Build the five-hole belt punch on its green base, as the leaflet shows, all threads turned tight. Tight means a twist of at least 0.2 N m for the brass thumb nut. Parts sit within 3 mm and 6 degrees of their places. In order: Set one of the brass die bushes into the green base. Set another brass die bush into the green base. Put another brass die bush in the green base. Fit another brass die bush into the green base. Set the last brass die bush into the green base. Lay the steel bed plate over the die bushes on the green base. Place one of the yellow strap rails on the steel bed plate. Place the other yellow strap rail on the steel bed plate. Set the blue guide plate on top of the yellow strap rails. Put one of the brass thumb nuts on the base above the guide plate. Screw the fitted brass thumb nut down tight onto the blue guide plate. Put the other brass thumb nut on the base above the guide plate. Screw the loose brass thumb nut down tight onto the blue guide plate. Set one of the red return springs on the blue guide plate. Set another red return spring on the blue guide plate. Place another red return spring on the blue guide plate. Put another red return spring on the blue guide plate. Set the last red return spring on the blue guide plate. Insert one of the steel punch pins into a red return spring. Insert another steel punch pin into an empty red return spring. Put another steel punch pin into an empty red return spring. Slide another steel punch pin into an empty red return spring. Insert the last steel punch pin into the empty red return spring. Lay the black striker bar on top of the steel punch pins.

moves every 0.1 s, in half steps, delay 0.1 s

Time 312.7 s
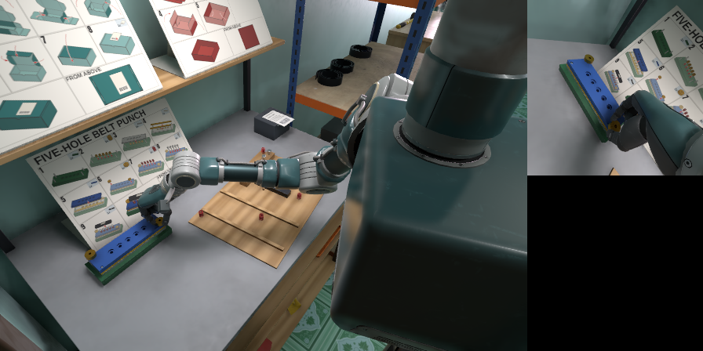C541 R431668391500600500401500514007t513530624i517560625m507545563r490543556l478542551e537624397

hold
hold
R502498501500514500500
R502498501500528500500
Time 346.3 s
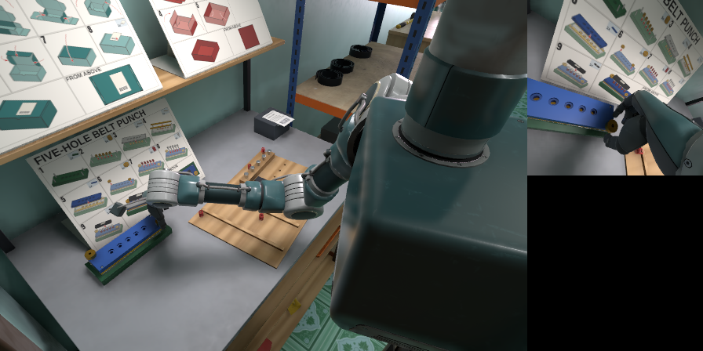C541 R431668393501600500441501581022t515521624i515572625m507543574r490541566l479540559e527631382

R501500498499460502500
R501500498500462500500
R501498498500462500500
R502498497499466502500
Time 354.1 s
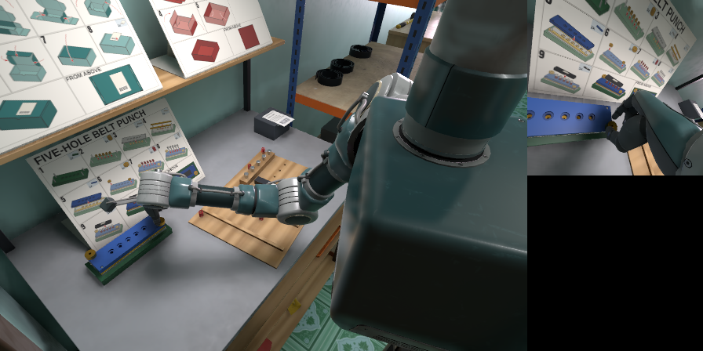C541 R431666393500600499460500592015t517527623i515570627m507543569r490541563l479539555e523631378

R500480500t500499500m500500502r500500502
R501478498t501503500m500500502r500500501
R501484498m500500502
Rm500500502
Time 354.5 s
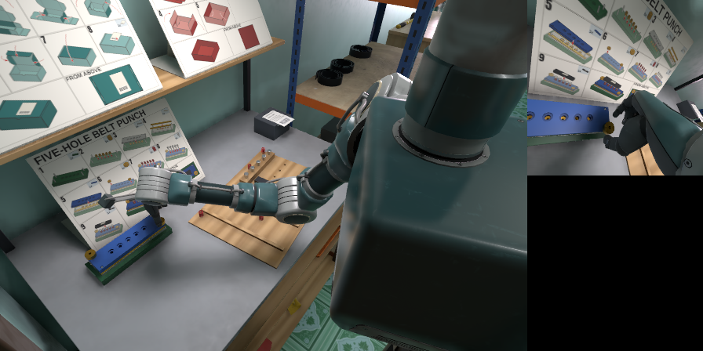C541 R431663393500600499460501591024t515520624i515573627m507543572r490540566l478539559e523630378

hold
hold
R512482504t500504500i500494500
R525468513502498501500
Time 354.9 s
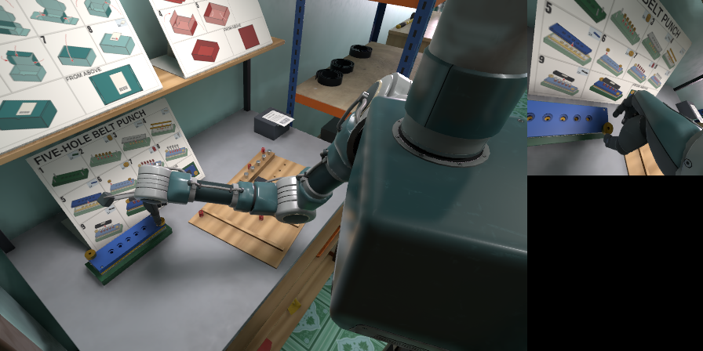C541 R431662393500600499460501591022t515521624i515573627m507543574r490540566l478539559e522630379

R547478530502496501500t500504500
R567500544501494498500t499500500i500497500
R578512549t499502500i499500500e580500543
R576516548500494500500t500502500
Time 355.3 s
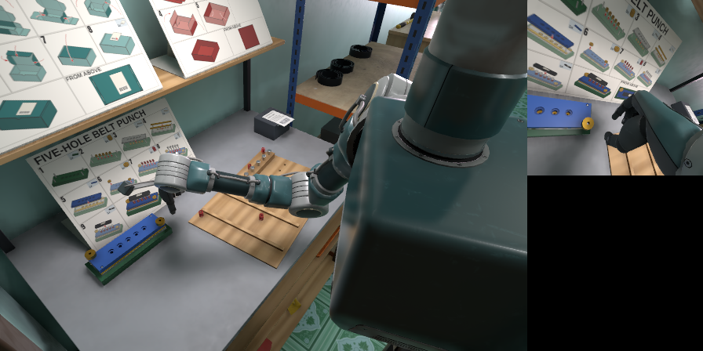C541 R442659401500600500457500590016t515525624i515567627m507543574r490540566l478539559e531631384

R571522545500494500500
R563532539500496500500
R539540525500498500500
R518540510
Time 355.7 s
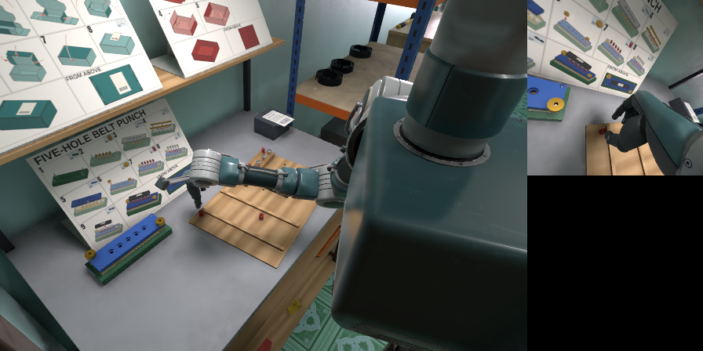C541 R456664410500600500454500589014t515527624i514568627m507543574r490540566l478539559e548630391

R504526501
hold
hold
hold
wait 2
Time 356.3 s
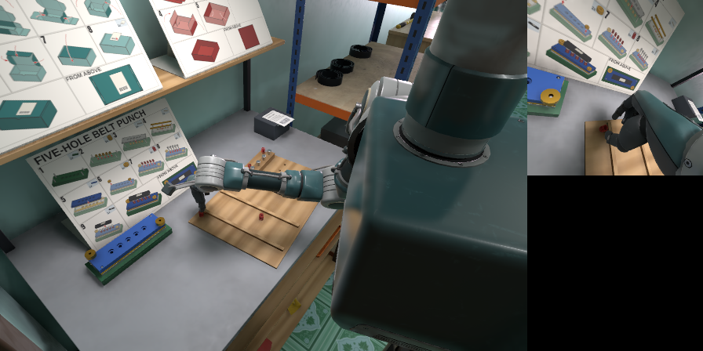C541 R457669411500600500454500589014t515527624i514568627m507543574r490540566l478539559e551630390

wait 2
R500516497
R500534497
R502538497
R502528497
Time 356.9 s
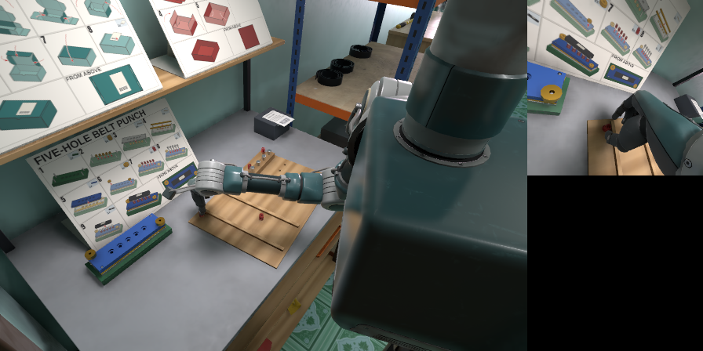C541 R456674411500600500454500589014t515527624i514568627m507543574r490540566l478539559e551631389

R502516497
hold
hold
R501498498t500502500i501491500
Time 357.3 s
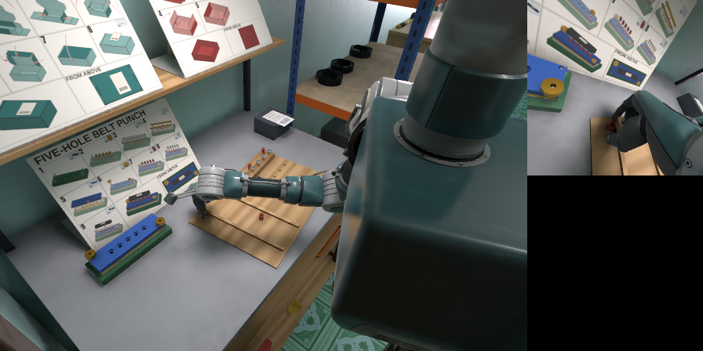C541 R457677410500600500454500589014t515527624i514568627m507543574r490540566l478539559e552631388

Rt500504500i501489500
Rt500504500i501488499
Rt500504500i501490498
Rt500504500
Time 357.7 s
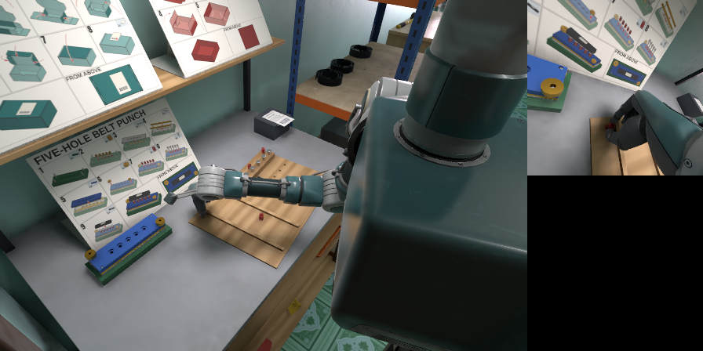C541 R457677410500600500454500589005t515530624i516556627m507543574r490540566l478539559e552631388

Rt500502499i501494498
Rt501509497i502488496m500500498r500500498l501501499
Rt501515495i503483493m500500497r500500497l501500497
Rt502517495i503483494m500500497r500500497l501500497
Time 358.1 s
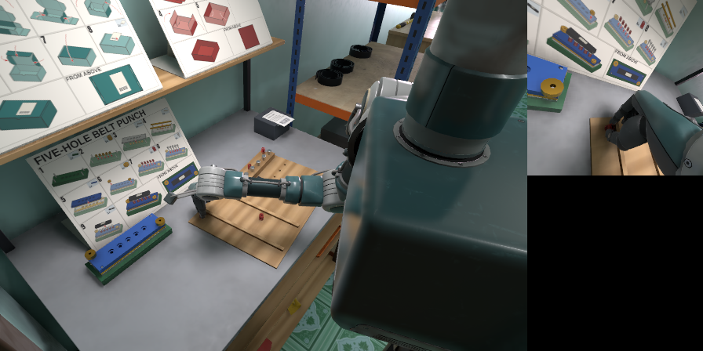C541 R457677410500600500454500589003t515530624i516553626m507543573r490541565l479539559e552631388

Rm500500497r500500497l501500497
Rm500500497r500500497
Ri503483493m500500497r500500497l500500498
Rt502516495m500500497r500500497l500500498
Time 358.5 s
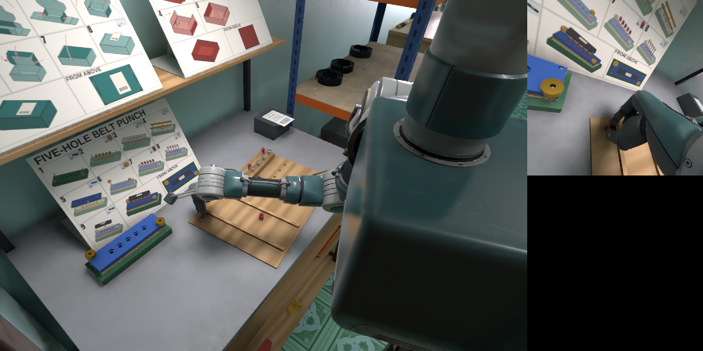C541 R457677410500600500454500589003t515530624i517553626m507544569r490540561l479539555e552631388

R501494498
R501468498m500500497r500501497l500501498
R500438497t505516495m500500497e493488520
R488416489500496500500
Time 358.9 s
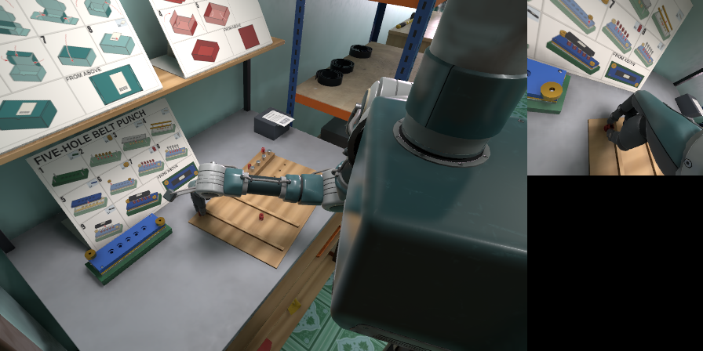C541 R457672410500600500454500589002t513531624i522552626m507544565r490541558l479540552e552631389

R474414477498492503500t507515495m500501498r500501499l500501499
R449442457495488507500
R427476440494482508500
R414494431493478510500t506515496i498483493m500501500r499501499l500501499
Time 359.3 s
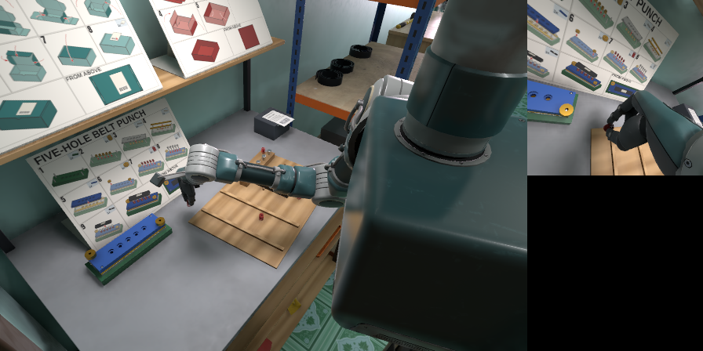C541 R451659406498600498449500586002t515531624i522552626m507544563r490542557l478541551e546629391

R414498431492478511500
R416500432492480511500
R416500432492480511500t503516495i502485494r500501500
R416498432492478511500e442494479
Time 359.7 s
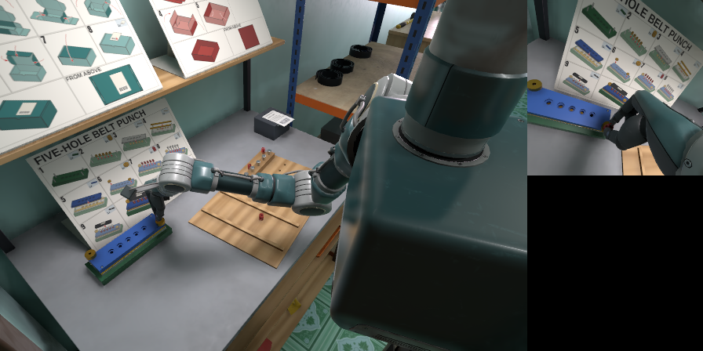C541 R430659390491599491435501576004t520530624i516553626m507545563r490542556l478542551e533631385

R416498432492478511500t500516495e443490480
R415500433494480513500e441490476
R421506435494480513500
R444522454494486508500t498516495
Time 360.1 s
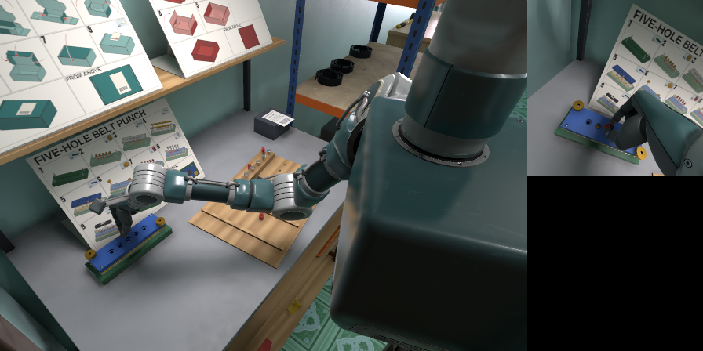C541 R412659376485598484424499565003t520531624i516553626m507545563r490543556l478542550e520629380

R469536474497492505500
R491530489
R501512496
hold
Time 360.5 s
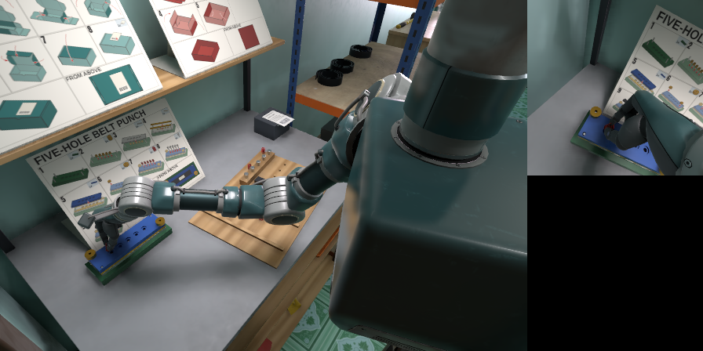C541 R405664371483597481421499561003t519531624i516553626m507545563r490543556l478542550e515628376

hold
R504500498500500503500
R506504499499502504500
R506504499499502504500t499515495i503483493
R501504498
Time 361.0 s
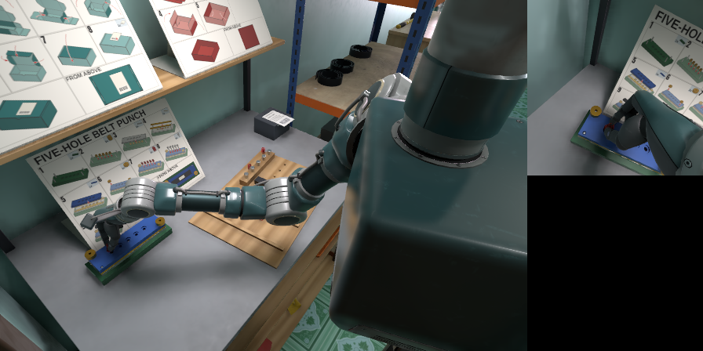C541 R406665371482596481421497561003t518531624i516553626m507545563r490543556l478542550e517629376

R501504498
R501504498
R503502500504500498500
R501502498507500493500
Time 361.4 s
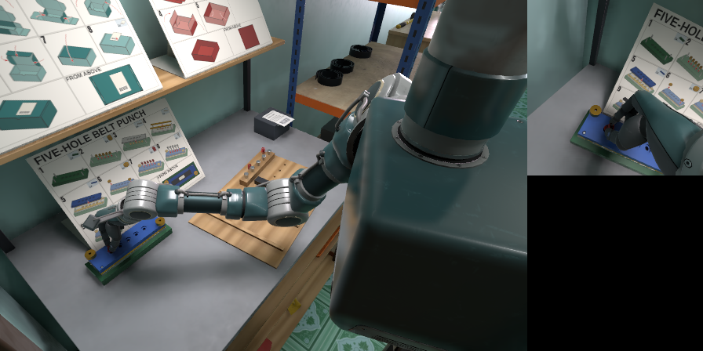C541 R406666371480596480421497562003t517531624i516553626m507545563r490543556l478542550e517629376

R499500492515500489500
R495500489520500485500e464480502
R494498488524500483500e457472509
R496498492524500483500e459474503
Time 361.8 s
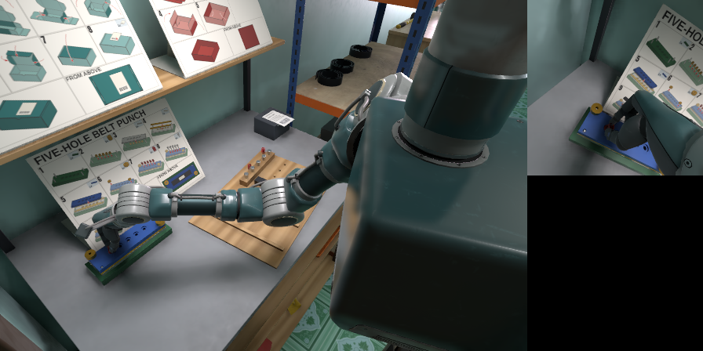C541 R406667370488599490421496561003t517531624i516553626m507545563r490543556l478542550e513628375

R497498493515500489500t499515495i503484494
hold
hold
hold
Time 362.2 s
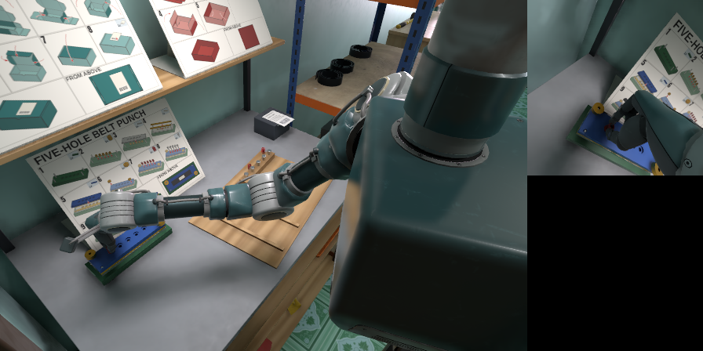C541 R405667370496600501421496561003t515531624i518554626m507545563r490543556l478542550e508624375

Rt504515496i501483493
hold
Rt502508498i499491497
Rt500500499i498500500
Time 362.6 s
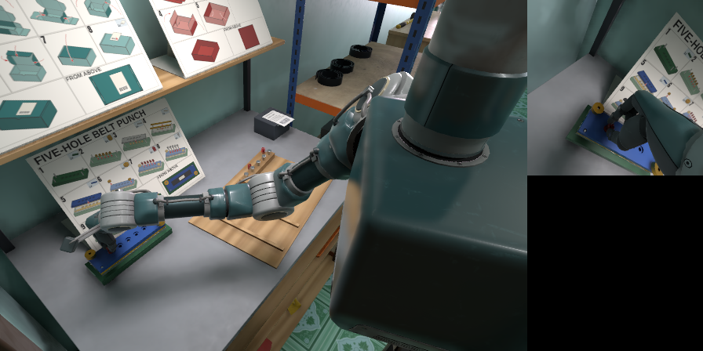C541 R405667370496600501421496561002t514532624i522552626m507545563r490543556l478542550e508624375

Rt500499500i498501500
Rt500499500i499501500
Rt500499500i499502500
Rt500498500i499506501
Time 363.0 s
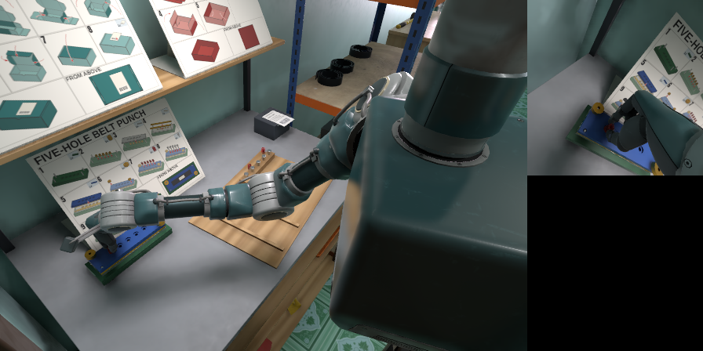C541 R405667370496600501421496561006t513529624i519554626m507545563r490543556l478542550e508624375

Rt501495500i499513499m500499504r500498503l500499503
Rt502495500i498517499m500498507r500497504
Rt501498500i497510498m500498507r500498507l501498506
Rt501502500i498501499m500500506l501499503
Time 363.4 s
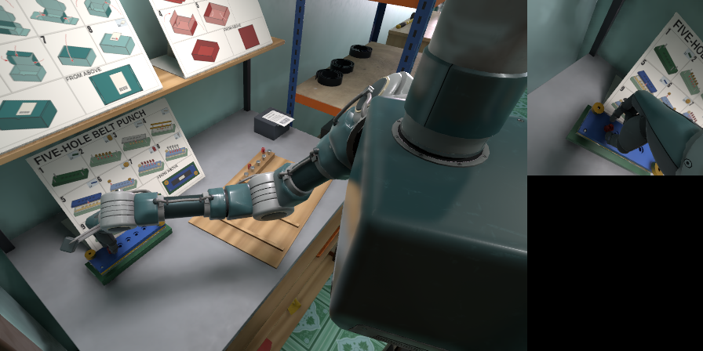C541 R405667370496600501421496561014t514524624i518563626m507544567r490541559l478541553e508624375

Rt500504500m500500504r500500504l501498503
Rt500505500l501499503
Rm500500502r500500502
Ri499499500r500500502
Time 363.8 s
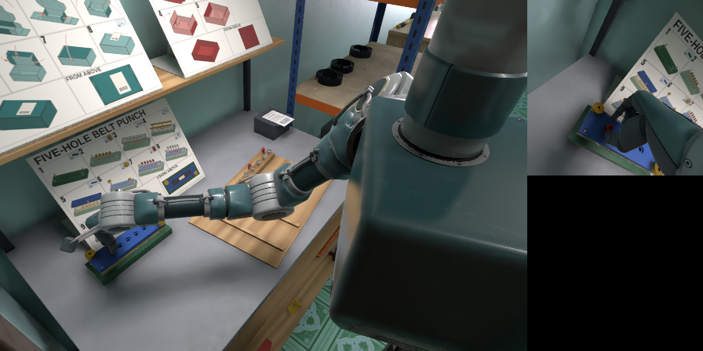C541 R405667370496600501421496561012t515527624i516565625m507543573r490540564l479539557e508624375

Rl500500501
hold
hold
R515476503t500498500i500502500
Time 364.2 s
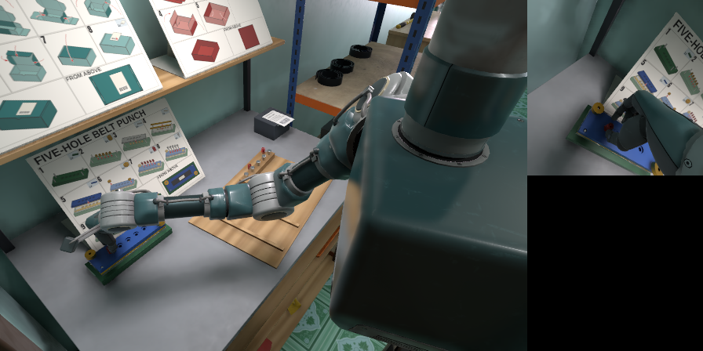C541 R405667370496600501421496561010t515529624i515564625m507543574r490540566l479539559e508624375

R532456510
R560464522i500502500
R586484531500500497500
R601496537
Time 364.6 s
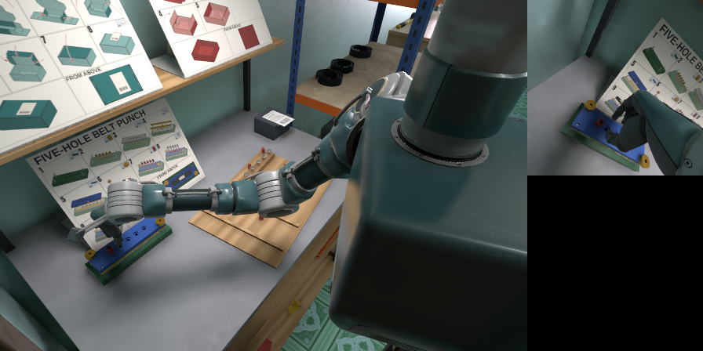C541 R411661372496600501421496561012t515527624i515566625m507543574r490540566l479539559e513626379

R601498537
R600502535e591502551
R599500537500500497500
R600500538
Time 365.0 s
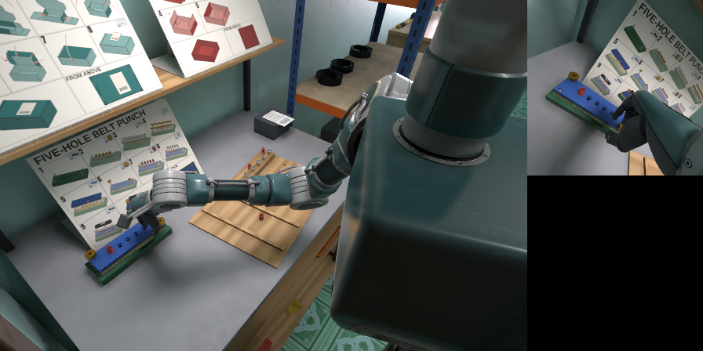C541 R433660381497600501421497561013t515527624i515566625m507543574r490540566l479539559e532628389

R600500535
R600500535
R600498535500500497500
R600500538
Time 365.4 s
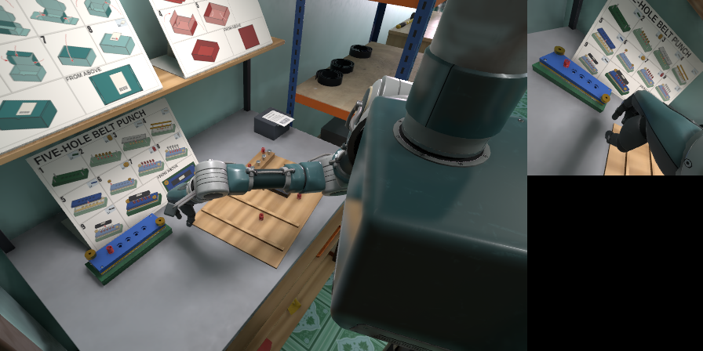C541 R454660389498600500420498561013t515527624i515566625m507543574r490540566l479539559e553625398

R600500538e601440544
R600500538501500498500e600426543
R600500535
R600500535500500497500
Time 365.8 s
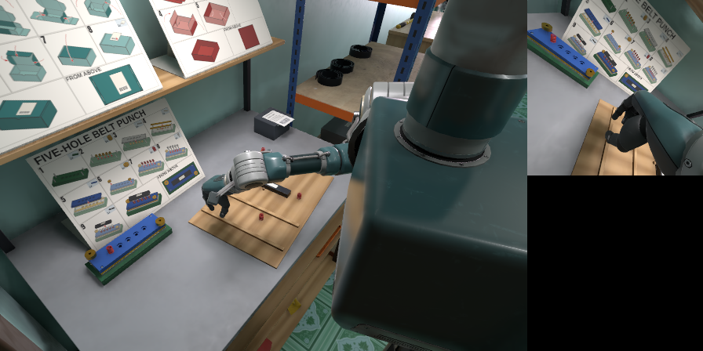C541 R475660397499600500420499561013t515527624i515566625m507543574r490540566l479539559e575613407

R600502535
R595510535
R586522531
R560538520
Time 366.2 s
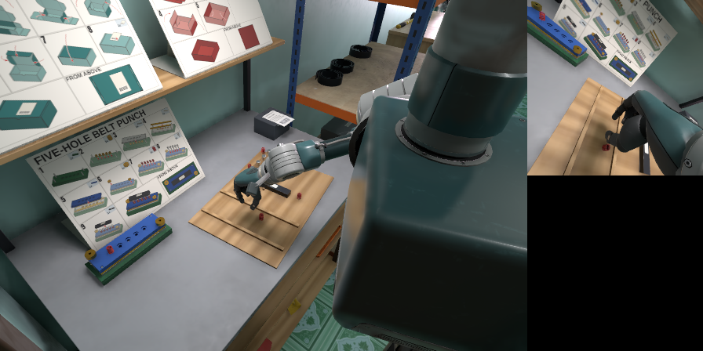C541 R495661405500600499420500560013t515527624i515566625m507543574r490540566l479539559e594594411

R530548509
R509534501501500498500
hold
R500502497
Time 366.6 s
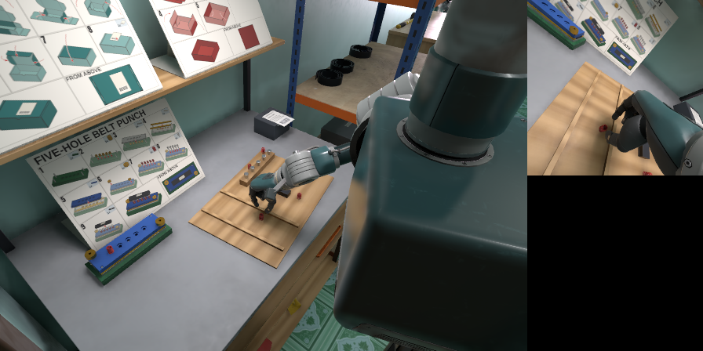C541 R503669408500600499420500560013t515527624i515566625m507543574r490540566l479539559e600592407

hold
R500504497
R498518499
R498534499e493514495
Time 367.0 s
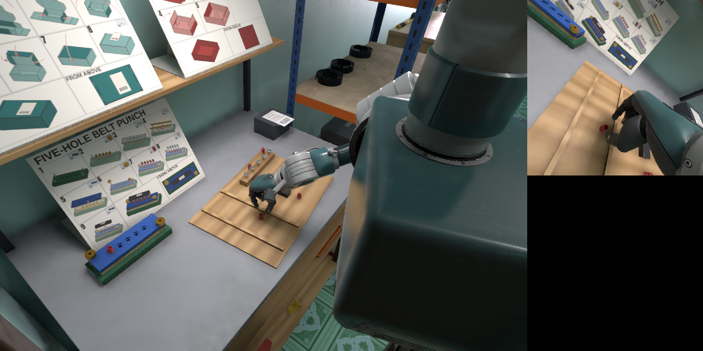C541 R503669408500600500420500560013t515527624i515566625m507543574r490540566l479539559e600593407

R501538498
R501530498
R500516497
hold
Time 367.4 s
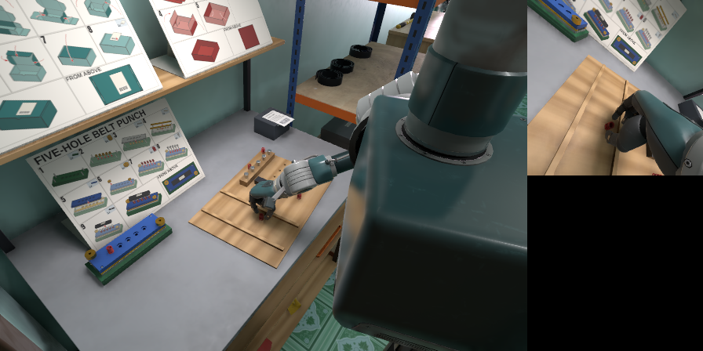C541 R504676408500600499420501560013t515527624i515566625m507543574r490540566l479539559e599596405

hold
Rt500502500i500498500
Rt500504500i500496500
Rt500504500i500496500
Rt500504500i500496500
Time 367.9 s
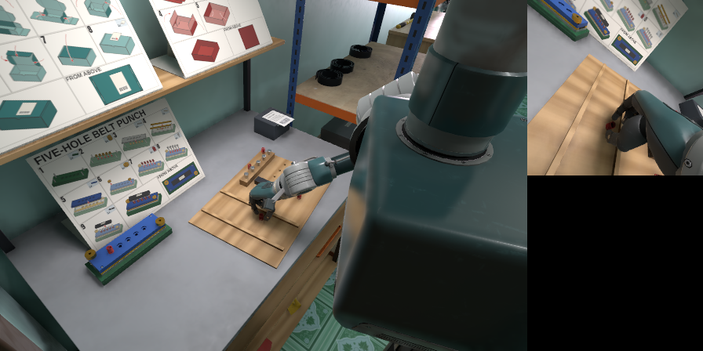C541 R503677408500600500420500560011t515528624i515565625m507543574r490540566l479539559e599597405

Rt500503500i500496500
Rt500503500i500495500
Rt500503500i501495500
Rt501500500i500499500
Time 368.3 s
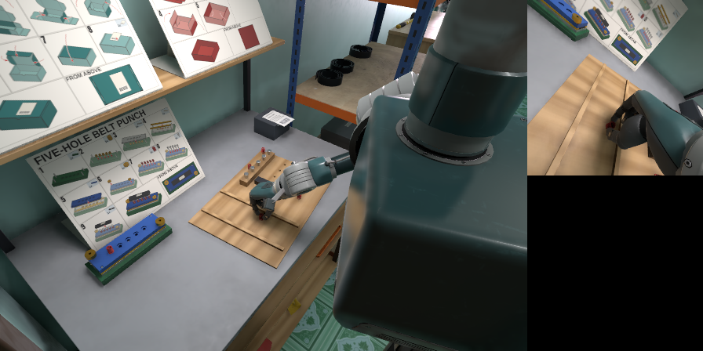C541 R503677408500600500420500560004t515533624i516560626m507543574r490540566l479539559e599597405

Rt501506498i501494498m500500499r500500499l500501499
Rt501512496i502488495m500500497r500500497l501500498
Rt501515495i502486494l501500497
Ri502487495m500500497r500500497l501501497
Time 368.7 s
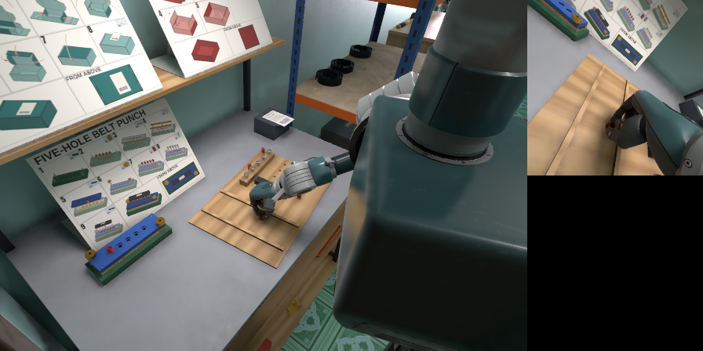C541 R503677408500600500420500560002t515534624i516558625m507544573r490540565l479539558e599597405

Rt502515495m500500497r500500497l501500497
Rm500500497r500500497l500500498
Rm500500497r500500497l500500498
hold
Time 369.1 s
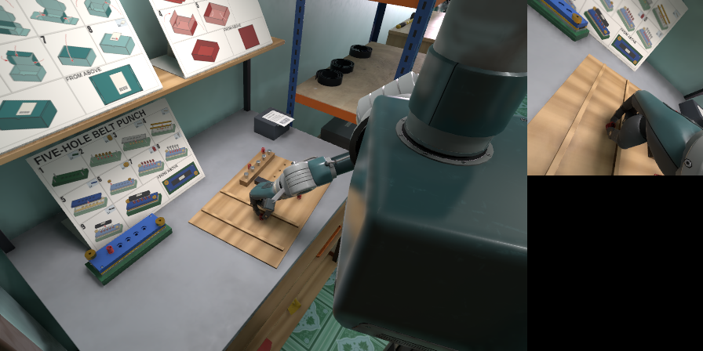C541 R503677408500600500420500560001t514535624i516557625m507544569r490540561l479539555e599597405

Rt503514495i502487495m500500497r500501497l500501498
hold
R500500500m500500497r500501498l500501498
hold
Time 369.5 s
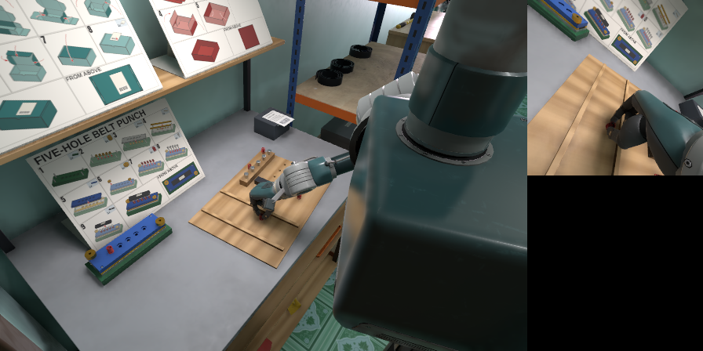C541 R503677408500600500420500560001t515535623i516557625m507544566r490541558l479540552e599597405

hold
Rt503514496m500501498r500501499l500501499
hold
R500484497
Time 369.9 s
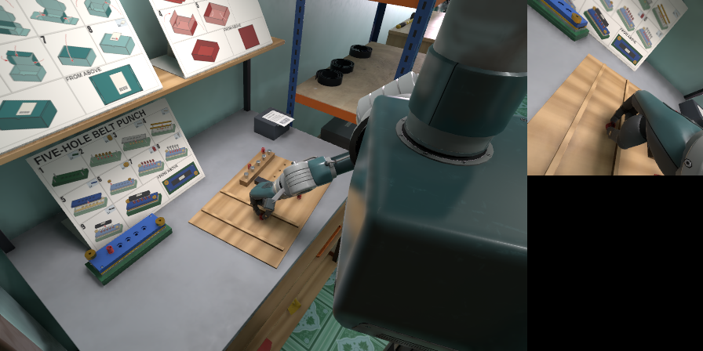C541 R503677408500600500420500560001t515535623i516557625m507544564r490541557l478541551e599597405

R500454497r499501499
R492424497
R483408493e493448539
R460420484497500500500e470470543
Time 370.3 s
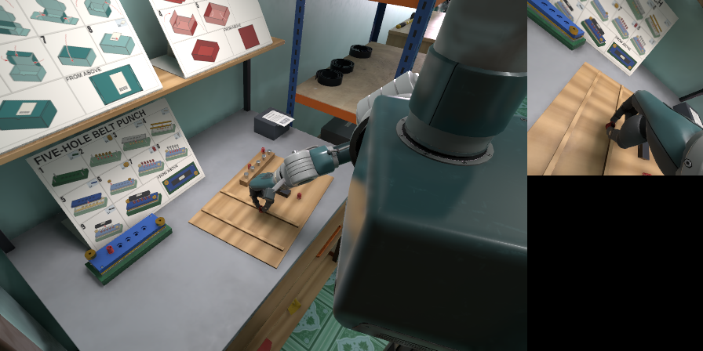C541 R503668408500600500420500560002t515535624i516557625m507545563r490543556l478542550e600592408

R429456472495500504500
R406486466494500505500
R396498464494500505500
R395500461494500505500
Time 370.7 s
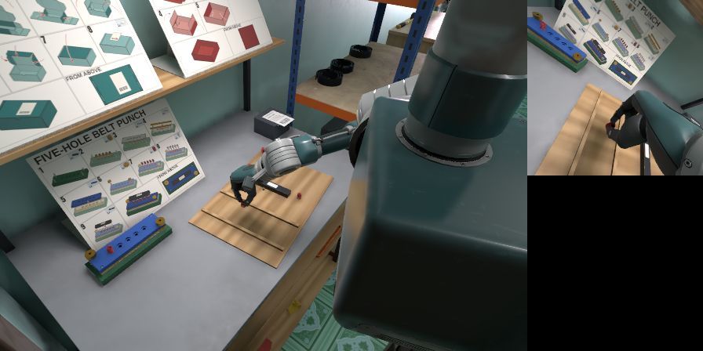C541 R487657403498600496420500560002t515535624i516557625m507545562r490543556l478542550e589594414

R394500460494500505500
R395498458493500507500
R395496458493500507500
R395498461494500508500
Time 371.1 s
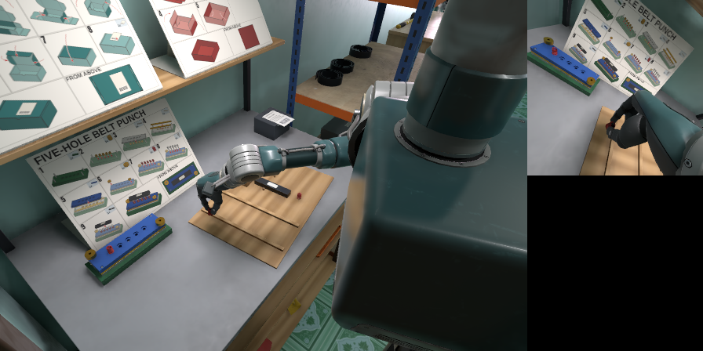C541 R468658396495600492421501561002t515535624i516557625m507545562r490543556l478542550e570612409

R395498461495500507500
R398498461495500507500
R398498461494500508500
R398498461493500507500
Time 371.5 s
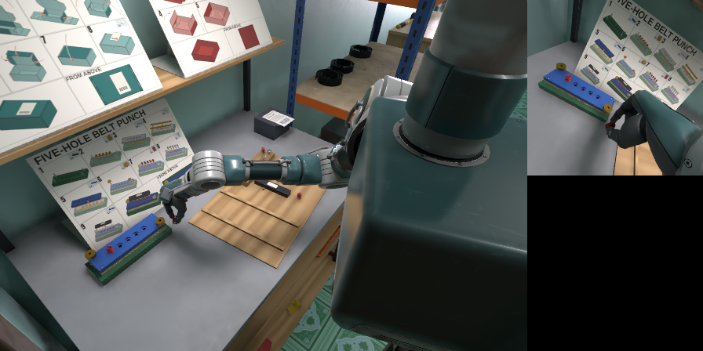C541 R443658386490599487420500561002t515535624i516557625m507545562r490543556l478542550e549623401

R397498462493500507500
R398500461495500507500
R400504462495500507500e414496459
R416516466495500507500e430494464
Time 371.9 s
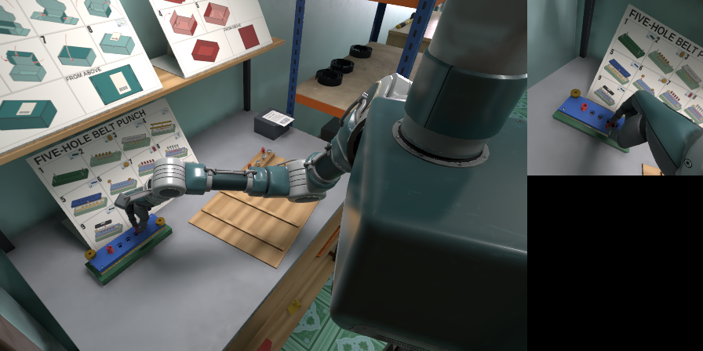C541 R423658380486598483420499561002t515535624i516557625m507545562r490543556l478542550e529626391

R448536481497502505500e461500473
R480542491
R497522498
hold
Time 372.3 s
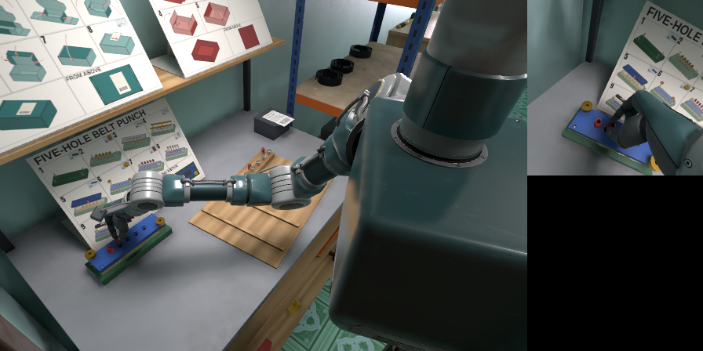C541 R410664375484597481421499561002t515535624i516557625m507545562r490543556l478542550e519626385

hold
R501500498
Rt503515495
R501500498
